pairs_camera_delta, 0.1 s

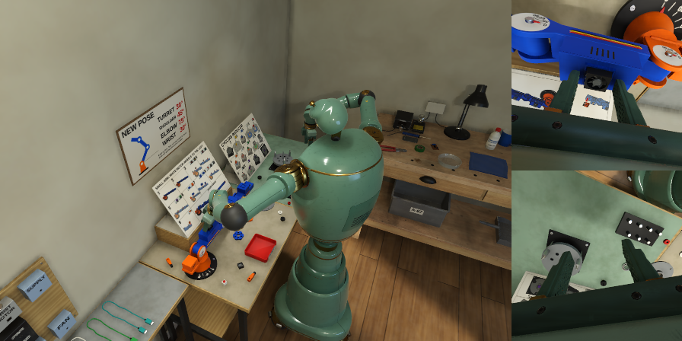R 302 -147 1978, 0 79 62, 14 61 -78, 65. L -219 254 1581, -30 64 70, -45 55 -70, 46. Base. Camera 1354, -1 -79 -62

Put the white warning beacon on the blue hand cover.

R: position x=+0 y=+0 z=+0 rotation rx=+0.0 ry=+0.0 rz=-0.1 | L: position x=-1 y=-1 z=-1 | base forward=+0 left=+0 turn_left=+0.0
